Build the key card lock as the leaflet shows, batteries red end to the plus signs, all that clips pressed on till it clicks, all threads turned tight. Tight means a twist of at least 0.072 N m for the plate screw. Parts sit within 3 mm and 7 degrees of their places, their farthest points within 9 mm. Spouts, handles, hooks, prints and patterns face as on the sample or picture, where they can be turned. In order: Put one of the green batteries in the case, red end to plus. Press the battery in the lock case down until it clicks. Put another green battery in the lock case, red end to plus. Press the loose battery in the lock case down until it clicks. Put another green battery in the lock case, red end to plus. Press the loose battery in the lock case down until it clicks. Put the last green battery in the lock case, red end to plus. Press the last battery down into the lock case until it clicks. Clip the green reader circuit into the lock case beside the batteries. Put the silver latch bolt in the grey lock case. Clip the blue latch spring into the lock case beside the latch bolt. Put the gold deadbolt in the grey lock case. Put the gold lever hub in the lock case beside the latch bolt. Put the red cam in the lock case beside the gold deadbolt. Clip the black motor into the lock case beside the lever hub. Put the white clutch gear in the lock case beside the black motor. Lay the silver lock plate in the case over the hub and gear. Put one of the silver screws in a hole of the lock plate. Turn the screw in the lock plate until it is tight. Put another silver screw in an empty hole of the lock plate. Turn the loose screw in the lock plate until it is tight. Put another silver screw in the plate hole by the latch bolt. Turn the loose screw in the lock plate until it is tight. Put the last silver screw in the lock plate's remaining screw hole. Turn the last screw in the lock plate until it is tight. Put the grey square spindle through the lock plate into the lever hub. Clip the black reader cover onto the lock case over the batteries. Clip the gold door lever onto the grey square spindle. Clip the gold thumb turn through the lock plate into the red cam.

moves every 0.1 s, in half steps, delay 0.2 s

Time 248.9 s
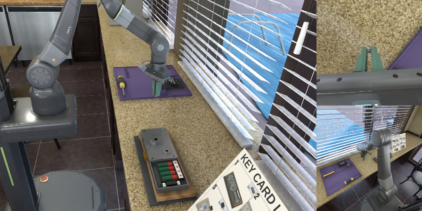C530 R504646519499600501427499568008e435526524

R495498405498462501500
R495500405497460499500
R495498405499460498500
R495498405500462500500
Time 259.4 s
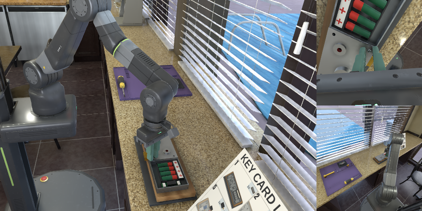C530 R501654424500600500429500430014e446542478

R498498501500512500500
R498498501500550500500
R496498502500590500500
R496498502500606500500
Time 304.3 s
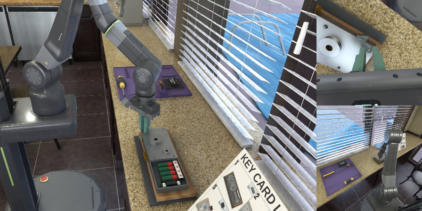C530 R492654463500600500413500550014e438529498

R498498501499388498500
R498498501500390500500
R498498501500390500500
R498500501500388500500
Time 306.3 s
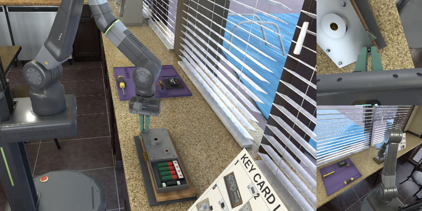C530 R493654463500600500407500537007e438529498

R496500502500612500500
R496500502500610500500
R496500502500610500500
R496500502500612500500
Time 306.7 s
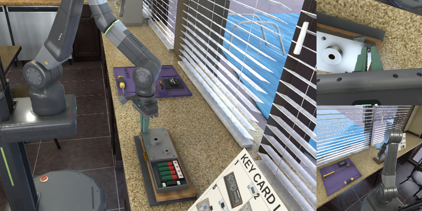C530 R493654463500600500464500593007e438529498

R496500502500612500500
R496500502500610500500
R496500502500610500500
R496500502500612500500
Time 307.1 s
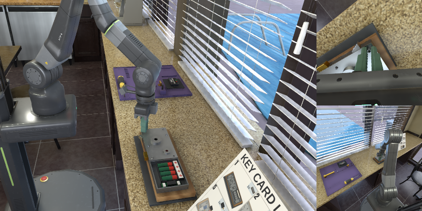C530 R493654463500600500545500589007e438529498

R496500502500612500500
R496500502502610499500
R496500502502610499500
R496500502500612500500
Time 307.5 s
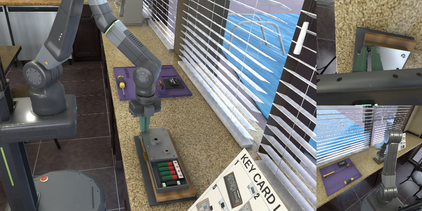C530 R493654463500600500593500537007e438529498

R496500502500612500500
R496500502500610500500
R496500502500610500500
R496500502500612500500
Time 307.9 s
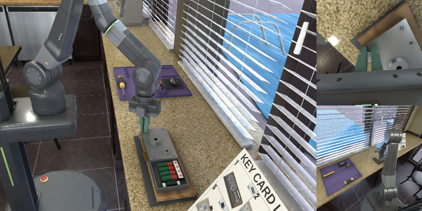C530 R493654463500600500585500448007e438529498

R496500502500612500500
R496500502500612500500
R496500502500604500500
R496500502500564500500
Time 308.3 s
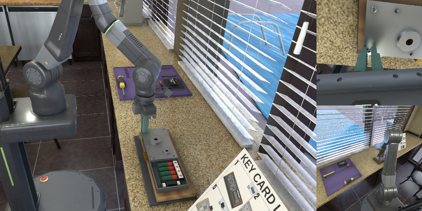C530 R493654463500600500519500402007e438529498

R496500502500524500500
hold
hold
R496500502500496500510
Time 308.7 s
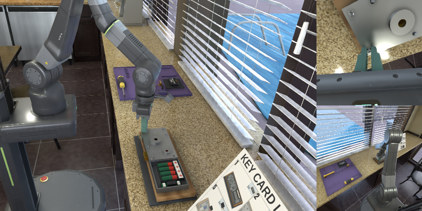C530 R493654463500600500489500401007e438529498

R496500502500486500507
R496500502500452500500
R496500502500416500500
R498498501500400500500
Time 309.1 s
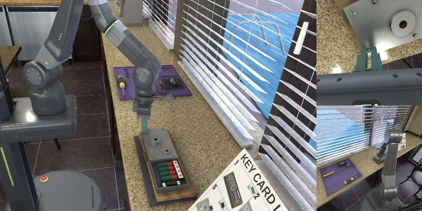C530 R492654463500600500505500400017e438529498

R498498501500396500500
R498498501500396500500
R498498501500396500500
R499498503500396500500
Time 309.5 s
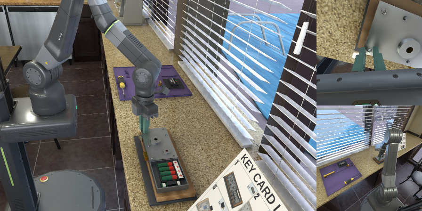C530 R492654463500600500565500424014e438529498

R499498503500396500500
R498498501500396500500
R498498501500396500500
R498498501500396500500
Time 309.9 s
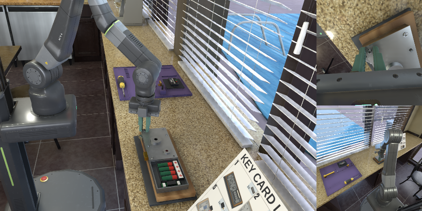C530 R492654463500600500600500492014e438529498

R498498501500396500500
R498498501500398500500
R498498501500398500500
R496498502500396500500
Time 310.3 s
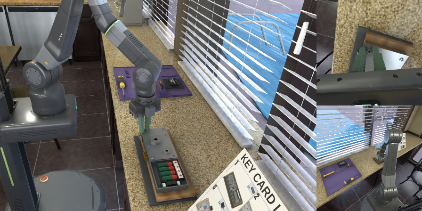C530 R492654463500600500571500571014e438529498

R496498502500396500500
R498498501500396500500
R498498501500396500500
R498500501500396500500
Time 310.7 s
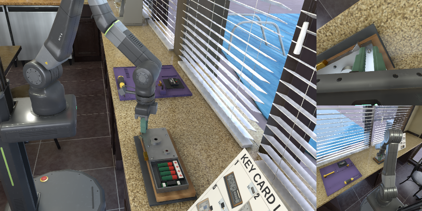C530 R492654463500600500511500599014e438529498

R498498501500396500500
R498498501500396500500
R498498501500396500500
R496498502500398500500
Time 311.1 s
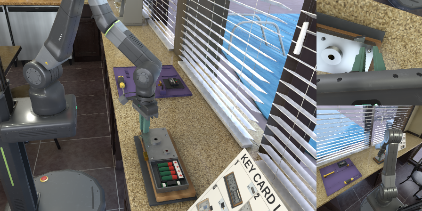C530 R492654463499600500430500572014e438529498

R497498504499398498500
R499498503499396498500
R498498501500396500500
R498500501500396500500
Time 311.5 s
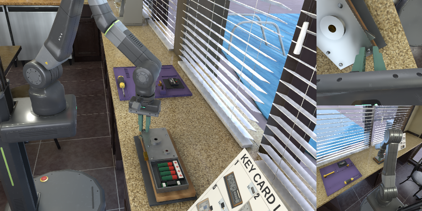C530 R492654463500600500401500513014e438529499

R498500501500396500500
R498498501500396500500
R498498501500404500500
R498498501500440500500
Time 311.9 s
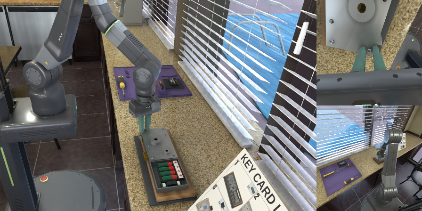C530 R492654463500600500427500432014e438529498

R498498501500478500500
hold
hold
R496498502500502500486
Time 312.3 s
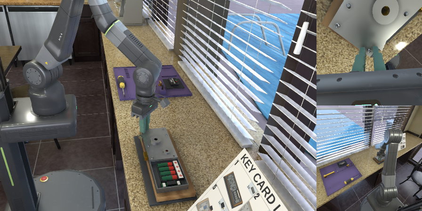C530 R493654463500600500447500415014e438529498

R496498502500512500500
R498498501500550500500
R498500501500588500500
R498500501499608498500
R498500501499612498500
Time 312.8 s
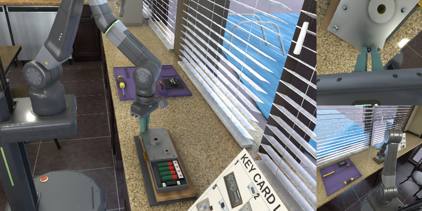C530 R492654463500600500428500431008e438529498

R498500501500610500500
R498500501500610500500
R498500501500612500500
R496500502500612500500
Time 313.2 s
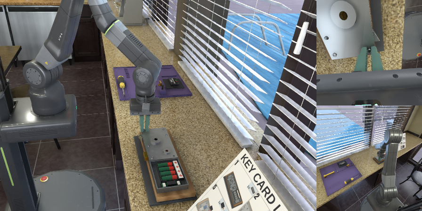C530 R493654463500600500400500506008e438529498

R496500500500610500500
R496500500500610500500
R496500500500612500500
R496500502501612502500
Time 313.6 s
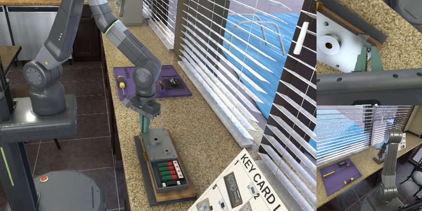C530 R493654463500600500429500571008e438529498

R496500502501612502500
R496500502500610500500
R496500502500610500500
R496500502500612500500
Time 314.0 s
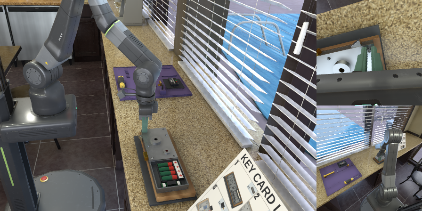C530 R493654463500600500515500599008e438529498

R496500502500612500500
R496500502500610500500
R496500502500610500500
R496500502500612500500
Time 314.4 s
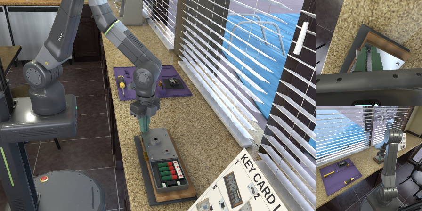C530 R493654463500600500583500556008e438529498

R497500504500612500500
R497500504500610500500
R497500504500610500500
R497500504500612500500
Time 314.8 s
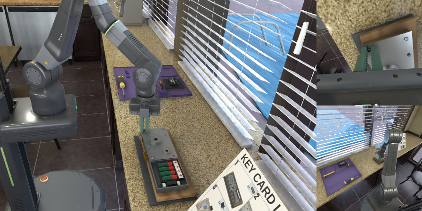C530 R492654463500600500597500477008e438529498

R497500504500612500500
R497500504500610500500
R499500503499610498500
R499500503499604498500
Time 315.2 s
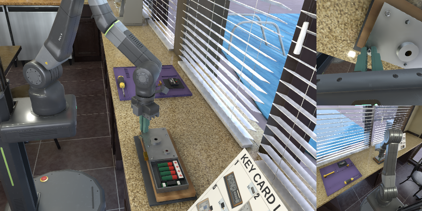C530 R492654463500600500557500418008e438529498

R499498503500566500500
R499498503500524500500
hold
hold
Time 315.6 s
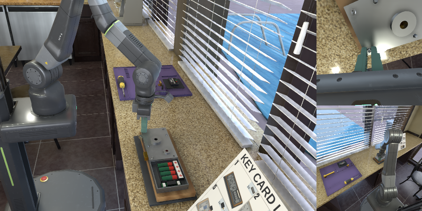C530 R492654463500600500491500400008e438529498

R498498501500498500510
R498498501500488500506
R498498501500450500500
R499498503502410499500
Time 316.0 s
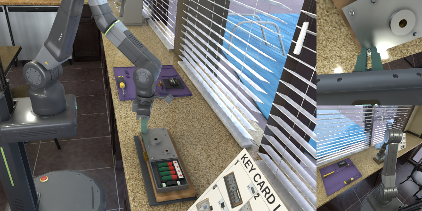C530 R492654463500600500494500400008e438529498

R499498503502392499500
R498500501499390498500
R498500501499390498500
R496498502500390500500
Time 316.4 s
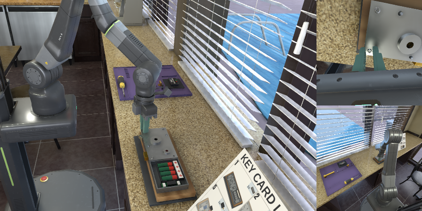C530 R493654463500600500554500416014e438529498

R496498502500388500500
R498498501500388500500
R498498501500390500500
R498498501500390500500
